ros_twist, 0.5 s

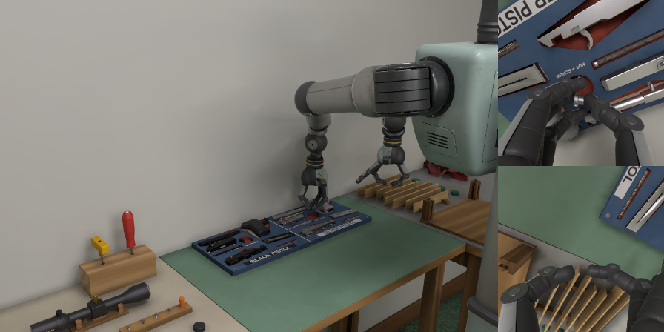R 510 -175 125, -1 0 -100, 77 64 -1, 14, tips 0 -17 129, 23 102 129, 0 15 130, -23 100 132. L 620 63 52, 0 0 -100, 34 94 0, 9, tips 0 12 144, 23 -2 144, 0 -15 147, -23 3 144. Base. Camera -702 999 739, 84 -44 -32, -46 -89 0

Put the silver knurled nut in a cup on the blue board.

right_twist: {linear: {x: -0.001, y: 0.000, z: 0.000}, angular: {x: 0.00, y: 0.00, z: 0.00}}
right_gripper: {position: 0.014}
right_thumb: {thumb_x: 0.000, thumb_y: 0.000, thumb_z: 0.000}
right_index: {index_x: 0.000, index_y: 0.000, index_z: 0.000}
right_middle: {middle_x: 0.000, middle_y: 0.000, middle_z: 0.000}
right_ring: {ring_x: 0.000, ring_y: 0.000, ring_z: 0.000}
left_twist: {linear: {x: 0.002, y: 0.001, z: -0.012}, angular: {x: -0.01, y: 0.00, z: 0.00}}
left_gripper: {position: 0.000}
left_thumb: {thumb_x: 0.000, thumb_y: 0.000, thumb_z: 0.000}
left_index: {index_x: 0.000, index_y: 0.000, index_z: 0.000}
left_middle: {middle_x: 0.000, middle_y: 0.000, middle_z: 0.000}
left_ring: {ring_x: 0.000, ring_y: 0.000, ring_z: 0.000}
cmd_vel: {linear: {x: 0.000, y: 0.000}, angular: {z: 0.000}}
